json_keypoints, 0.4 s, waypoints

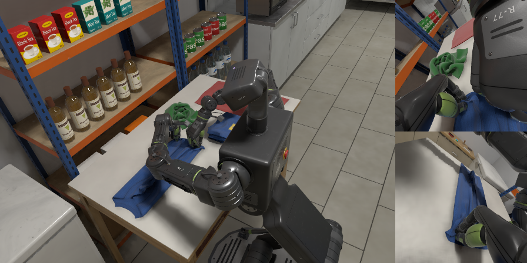R 384 -197 837, 0 0 -100, 38 93 0, 0, tips 13 38 125, 20 48 125, 4 51 125, -13 47 122, -27 49 109. L 511 -210 837, 1 -1 -100, -31 95 -1, 0, tips 14 -37 125, 20 -52 126, 4 -51 127, -13 -47 121, -27 -49 109. Base. Camera -228 754 1872, 41 -65 -64, -88 -46 -10
{"right": {"points": [383.5, -196.8, 957.1, 379.8, -206.2, 837.1, 387.4, -187.7, 837.1], "thumb": [13.3, 38.5, 125.3], "index": [20.1, 48.4, 124.8], "middle": [3.9, 50.5, 125.2], "ring": [-12.5, 46.8, 121.6], "little": [-27.3, 48.9, 109.1]}, "left": {"points": [510.0, -209.8, 957.3, 508.2, -201.0, 837.2, 514.5, -219.9, 837.4], "thumb": [14.3, -36.9, 125.1], "index": [20.5, -51.8, 126.0], "middle": [3.7, -50.8, 126.6], "ring": [-12.8, -47.0, 121.2], "little": [-27.2, -49.1, 109.4]}, "base": [0.0, 0.0, 0.000]}

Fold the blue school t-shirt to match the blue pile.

{"right": {"points": [383.5, -197.8, 953.6, 379.1, -207.8, 833.6, 386.7, -189.2, 833.5], "thumb": [19.4, 77.5, 104.8], "index": [18.8, 28.9, 115.4], "middle": [4.7, 40.9, 119.4], "ring": [-12.5, 47.3, 121.2], "little": [-27.1, 49.4, 109.1]}, "left": {"points": [510.4, -208.6, 952.9, 508.3, -199.4, 832.8, 514.6, -218.4, 833.0], "thumb": [19.5, -76.3, 105.2], "index": [18.4, -30.2, 116.2], "middle": [4.9, -37.8, 119.8], "little": [-28.0, -49.6, 109.3]}}
